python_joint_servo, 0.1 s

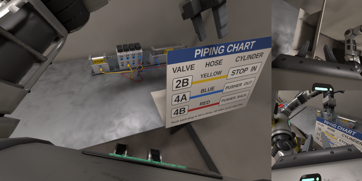R joints 31 69 41 107 -42 109 -14, 255 -335 402, 30 83 -47, 94 -34 0, 28. L joints 103 -1 -78 60 -55 76 4, 438 -171 288, -21 -62 -75, -80 -32 50, 50. Torso joints 391. Base. Head 8 53. Camera 113 10 405, 59 8 -80, 14 -99 0
right.servo_j([0.543, 1.208, 0.713, 1.874, -0.724, 1.898, -0.244])
right.gripper.move(0.028)
left.servo_j([1.794, -0.024, -1.370, 1.039, -0.963, 1.334, 0.066])
left.gripper.move(0.050)
torso.move(0.391)
base.move(0.000, 0.000, 0.000)
head.move(0.142, 0.931)

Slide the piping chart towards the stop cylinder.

left.servo_j([1.759, -0.057, -1.395, 1.060, -0.990, 1.273, 0.084])
